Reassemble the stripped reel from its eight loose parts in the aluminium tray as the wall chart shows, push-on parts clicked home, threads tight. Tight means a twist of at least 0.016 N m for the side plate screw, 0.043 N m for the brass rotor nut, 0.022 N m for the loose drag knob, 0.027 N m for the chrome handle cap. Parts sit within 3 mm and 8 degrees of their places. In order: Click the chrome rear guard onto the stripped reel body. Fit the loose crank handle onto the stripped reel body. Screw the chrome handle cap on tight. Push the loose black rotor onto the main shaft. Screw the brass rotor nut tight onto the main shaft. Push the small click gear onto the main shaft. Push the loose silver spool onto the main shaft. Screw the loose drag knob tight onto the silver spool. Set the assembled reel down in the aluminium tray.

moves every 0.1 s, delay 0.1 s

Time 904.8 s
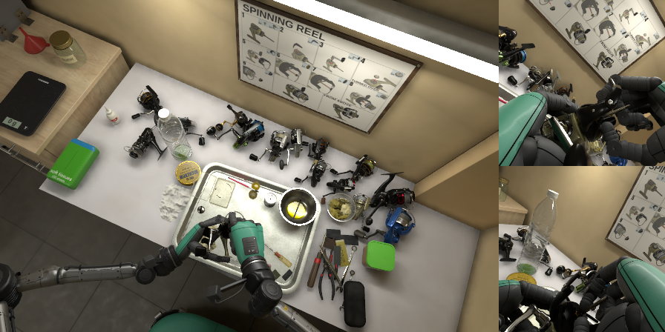C569 R494706287467587537493458591000t518536605i518558608m507543572r490540564l479539558e573673188 L490713278599505484484500401075t514499624i523406625m505411625r490457555l478458551e360691249

R499500502t500503501
R500500502t500499500i500497499 Lt504461497i499529500
R500500502t500504498i501493497m500500498r500501498l500501498 Lt504461497i499528500
R500500502t501508496i502490495m500500497r500500497l501500497
Rt501510495i502491495m500500497l501500497 Li499531499
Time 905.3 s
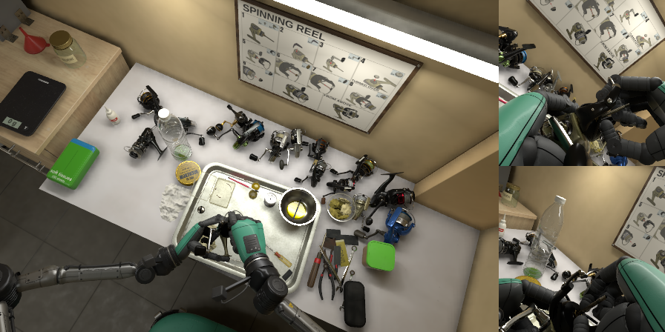C569 R494706288466587537492458590000t518537605i519556607m507543573r490541564l479539558e573673189 L490713279599505485485500401075t515499625i523405625m505411625r490457555l478458551e360691249

R500500501500500500500t501511495i502491495m500500497r500500497l501500497
Ri501493496m500500497r500500497
R499501501499502500500t501510495i501494498m500500497r500500497l500500498 Li499529500
R499501501497509501500t501510494i501494497m500500497r500500497l500500498
R499501500494518501500t501511494i501493497m500500497l500500498
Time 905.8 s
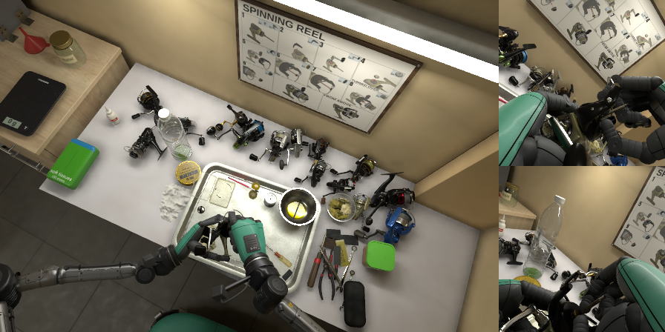C569 R494705288467587537496460591000t518537606i520555606m507543568r491540560l479539554e573674189 L489713279599505485485499401075t515499625i523405625m505411625r490457555l478458551e359691248

R499501500492523501500m500500497r500501498l500501498e489501520
R499500500492523501500m500500497r499501498 Li499530499
R499500501495515501500l500501499
R499500501498507500500m500501498r499501498l500501499
Rt501511493l500501499 Li499528500
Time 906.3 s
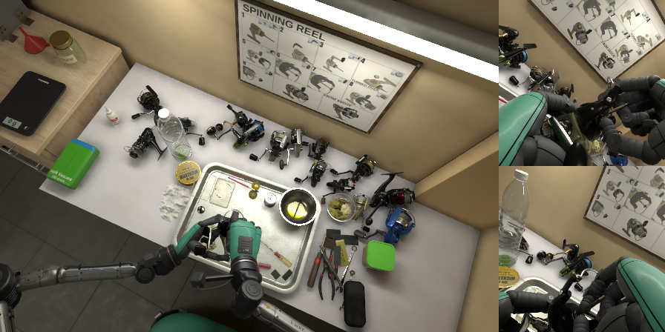C569 R494706288475590536522469592000t518537606i519554606m507543564r490541557l479541552e569674196 L489713279599505485485499401075t515499625i523405625m505411625r490457555l478458551e359691249

Rt501511493m500501499r500501499l500501499
R500501500m500501499r500502499
R500501501498505500500
R500501501495513501500
R499501501493519501500i501494497
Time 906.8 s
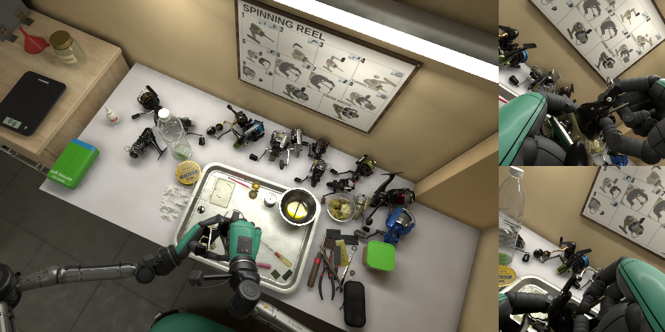C569 R494706287478591535529472591000t518537606i519554606m507545563r490543556l478542551e567674199 L490713279599505485485499401075t515498625i523405625m505411625r490457555l478458551e360691249

R499501501493521501500t502511493e481495524
R499501501493522501500
R499500501493522501500i501494498
R500501501494518500500t502511494
R500500501
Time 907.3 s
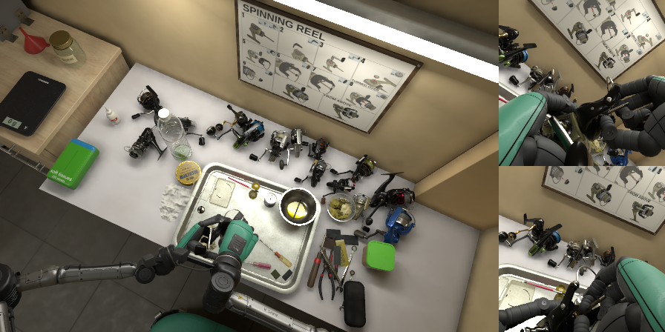C569 R494706287487594531559483579000t518539604i519554606m507545563r490543556l478542551e558672209 L489714279599505485485499401075t516498625i523405625m505411625r490457555l478458551e360691249

R500501500t501504498i501498499
R500500498501500499500t500498501i500501500
R500500497502498499500t500497501i500502500
R499500497502495499500t499496501i499502500 Lt502462497i499530500
R499500498504487499500t499496501i499502500 Lt502462496i499532499
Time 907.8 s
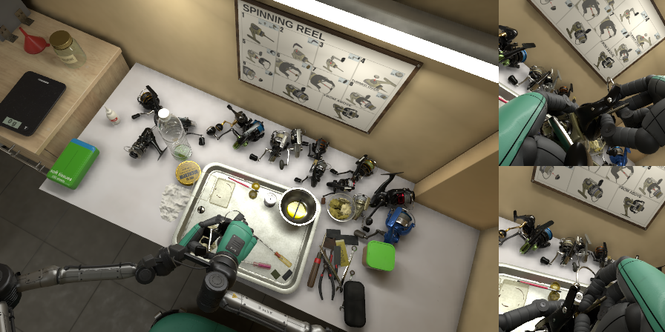C569 R494706286488594532558481579000t517538604i519556607m507545563r490543556l478542551e559672209 L490713278599505484484500401076t515499625i523405625m505411625r490457555l478458551e360691249

R501500499507477499500e524502474
R502501499510469499500
R503500499512467499500
R502500499512466499500t500498502
R501501500511466498500e519498468
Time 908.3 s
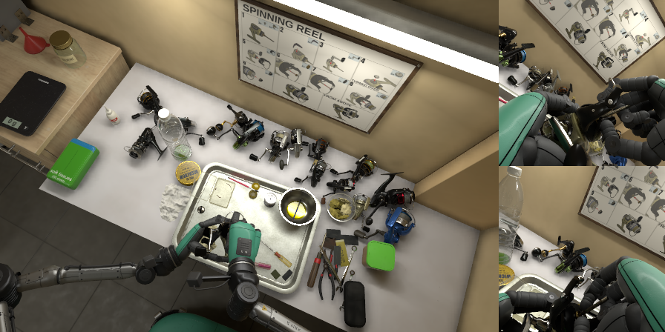C569 R494706287474589537515466593001t517535605i519557607m507545563r490543556l478542551e571675194 L490713278599505484484500401076t513499625i523406625m505411625r490457555l478458551e360691249

R501501502509473499500t501503502i500501501m499499512r500497510l501497509 Lt505461497i498530499
R501500502505486500500
R500500502t500503501
R499500502t500499500i500499500 Li499528500
R499500502t500503497i501494497m500500498r500500499l500501499
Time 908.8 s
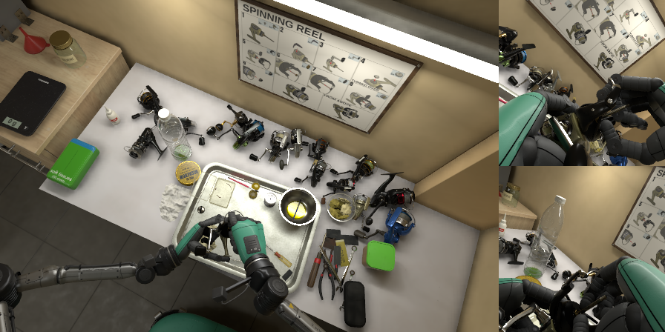C569 R494706287466587537492458591000t518537606i519559608m506544574r490540566l479538560e573673188 L490713279599505485485500401076t514499625i523406625m505411625r490457555l478458551e360691249

R500500502t501507495i502491495m500500497r500500497l501500497
R500500502t501509495i502491495m500500497l501500497 Li499531499
Rt501510495m500500497r500500497l501500497
Rt501509496i500495499m500500497r500500497l501500497 Lt504461497i499529500
Rt500506497i499498500m500500497
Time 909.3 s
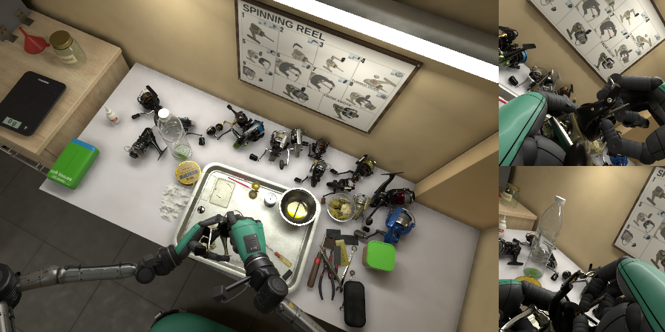C569 R494705288466586537492458590000t518537606i520555606m506544569r490540561l479539556e573673189 L489713279599505485485499401075t515499625i523405625m505411625r490457555l478458551e359691249

R500501501498505500500t500503498i499500501m500500497r500501498l500501498
R500501500495514500500m500500499l500501500
R499501500493521501500t500504498r500501500
R498500500492524502500t500504498m500500501r500501501l500500501e487501522
R499500500493519501500m500500501r500500501
